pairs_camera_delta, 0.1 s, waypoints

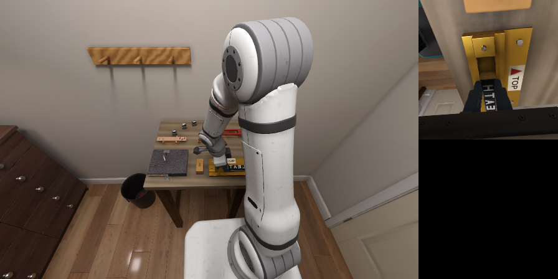R 75 123 738, 31 63 71, -2 -75 67, 20. Camera 678, 0 -66 -75

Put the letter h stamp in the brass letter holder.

position x=+1 y=+1 z=+1 rotation rx=+0.0 ry=+0.1 rz=-0.2 grip=-20
